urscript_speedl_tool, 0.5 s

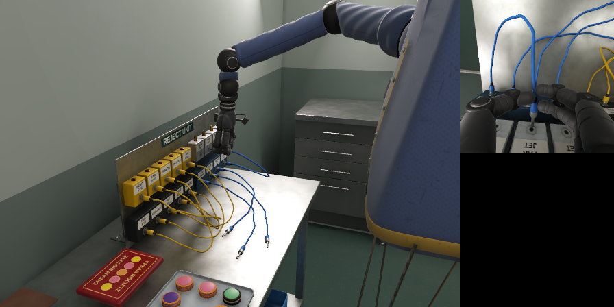R -28 525 1442, -6 100 2, -35 0 -94, 2, tips 0 -15 159, 15 6 160, -15 11 160. Base. Camera 689, -1 35 94, 100 2 0

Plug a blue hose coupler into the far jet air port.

speedl(in_tool([-0.031, -0.002, 0.001, 0.00, -0.03, -0.01]), a=5)
rq_move(255)
set_thumb([0.000, 0.000, 0.000])
set_index([0.000, 0.000, 0.000])
set_middle([0.000, 0.000, 0.000])
set_base([0.000, 0.000, 0.000])
